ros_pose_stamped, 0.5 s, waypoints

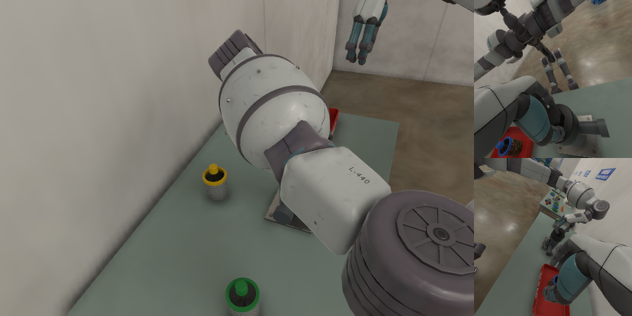R 516 -229 1045, 0 0 -100, 34 94 0, 50, tips 21 23 153, 30 93 155, 5 93 154. L 644 107 955, 0 -1 -100, 97 25 0, 45, tips 26 -24 153, 30 -90 155, 5 -88 154. Camera 593 670 1448, 25 -71 -66, -96 -25 -9
right_pose: {position: {x: 0.5157, y: -0.2287, z: 1.0447}, orientation: {x: 0.175, y: 0.985, z: 0.001, w: 0.001}}
right_gripper: {position: 0.0503}
right_thumb: {thumb_x: 0.0214, thumb_y: 0.0226, thumb_z: 0.1530}
right_index: {index_x: 0.0300, index_y: 0.0933, index_z: 0.1545}
right_middle: {middle_x: 0.0054, middle_y: 0.0932, middle_z: 0.1543}
left_pose: {position: {x: 0.6438, y: 0.1073, z: 0.9549}, orientation: {x: 0.614, y: 0.790, z: -0.003, w: 0.001}}
left_gripper: {position: 0.0447}
left_thumb: {thumb_x: 0.0259, thumb_y: -0.0240, thumb_z: 0.1533}
left_index: {index_x: 0.0297, index_y: -0.0899, index_z: 0.1546}
left_middle: {middle_x: 0.0050, middle_y: -0.0883, middle_z: 0.1539}

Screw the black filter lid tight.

right_pose: {position: {x: 0.5157, y: -0.2290, z: 1.0446}, orientation: {x: 0.175, y: 0.985, z: 0.003, w: 0.002}}
right_gripper: {position: 0.0506}
right_thumb: {thumb_x: 0.0215, thumb_y: 0.0227, thumb_z: 0.1531}
right_middle: {middle_x: 0.0054, middle_y: 0.0933, middle_z: 0.1542}
left_pose: {position: {x: 0.6458, y: 0.1079, z: 0.9549}, orientation: {x: 0.790, y: 0.613, z: 0.000, w: -0.004}}
left_gripper: {position: 0.0287}
left_thumb: {thumb_x: 0.0200, thumb_y: -0.0525, thumb_z: 0.1462}
left_index: {index_x: 0.0300, index_y: -0.0711, index_z: 0.1499}
left_middle: {middle_x: 0.0058, middle_y: -0.0811, middle_z: 0.1520}
